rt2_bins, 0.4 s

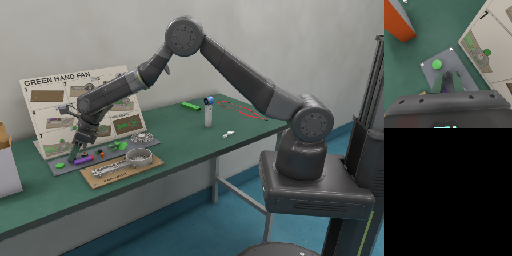R 832 10 830, 49 17 -86, 31 -95 0, 20. Base. Camera 312 840 1335, 11 -91 -41, -99 -12 0

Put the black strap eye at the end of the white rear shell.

0 128 128 128 128 128 128 255 128 128 128
